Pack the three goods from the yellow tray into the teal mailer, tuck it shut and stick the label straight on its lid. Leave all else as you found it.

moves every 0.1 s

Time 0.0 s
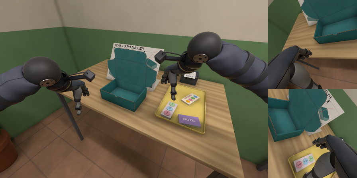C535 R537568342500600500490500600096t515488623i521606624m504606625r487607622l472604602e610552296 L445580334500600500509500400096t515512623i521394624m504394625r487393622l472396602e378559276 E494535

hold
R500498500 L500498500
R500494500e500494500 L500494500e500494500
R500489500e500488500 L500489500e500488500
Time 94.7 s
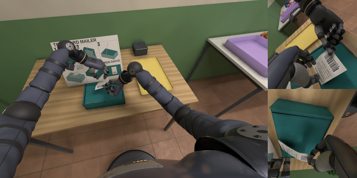C554 R458623341404521519513591461000t515542623i517552625m506545563r490542556l478542551e557619295 L450621357500600500401500483026t515474624i521433626m504433625r487432621l473430609e405588282 E485554

R499511501 L501519499
R499514500 L500523499
R500514500 L500522500
R500509500 L500519500
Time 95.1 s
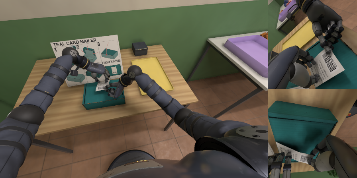C554 R458629341404521519513591461000t515542623i517552625m506545563r490542556l478542551e557620292 L450631357500600500401500483026t515474624i521433626m504433625r487432621l473430609e407591281 E485554

L501517499
L501513500
L500511500
L500509500
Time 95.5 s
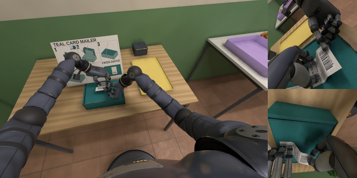C554 R458630341404521519513591461000t515542623i517553625m506545563r490542556l478542551e557620292 L450637357500600500401500483026t515474624i521433625m504433625r487432621l473430609e408593280 E485554

L500508500
L499507499500499500500m500499500
hold
L499507500
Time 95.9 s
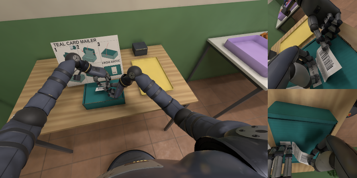C554 R458629341404521519513591461000t515542623i517553625m506545563r490542556l478542551e557620293 L450637357500600501402500482026t515474624i521433625m504433625r487432621l473430609e408594281 E485554

Lt500499500m500499501
Li500499500
hold
Li500498500m500498501
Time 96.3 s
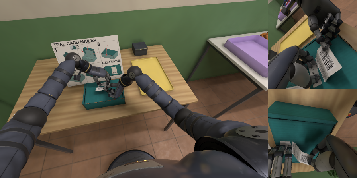C554 R458629341404521519513591461000t515542623i517553625m506545563r490542556l478542551e557620293 L450637357500600501402500483026t515474624i521433625m504433625r487432621l473430609e408594281 E485554

R499501502
hold
hold
hold
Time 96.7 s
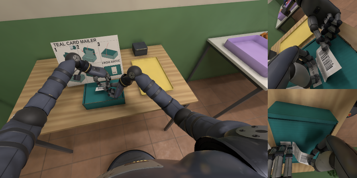C554 R458630341404521519513591461000t515542623i517552625m506545563r490542556l478542551e557620293 L450637357500600501402500483026t515474624i521432625m504433625r487432621l473430609e408594281 E485554

R498498501501500492500t501504499i501495499e490497505
R498496501502500486500t499500500i500499500e475498503
R498496501502501490500t500498500i500502500e478500499
R498498500t500497500i500503500e490501499 Lm500497501
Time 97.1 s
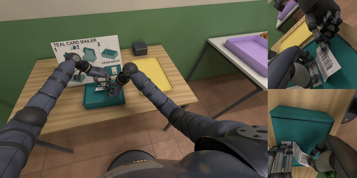C554 R458629341408533520524590464000t515540624i517553625m506545563r490542556l478542551e550620293 L450637357500600501402500483026t515474624i521432625m504433625r487432621l473430609e408594281 E485554

R500499500500500499500t500496500i499504500 Li500500501
Ri499504500
R501500498i499504500 Lm500498502
R503501494e500505492
